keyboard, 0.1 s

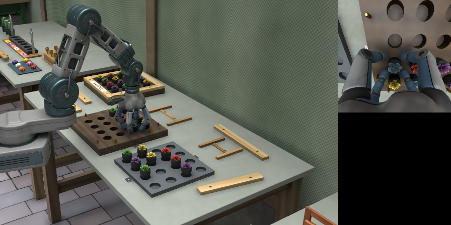R -140 849 1691, 0 100 0, 18 0 98, 53, tips 0 -36 157, 36 0 157, 0 36 157, -36 0 158. Base. Camera 894, 1 42 91, 100 -1 0

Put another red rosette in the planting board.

> z2
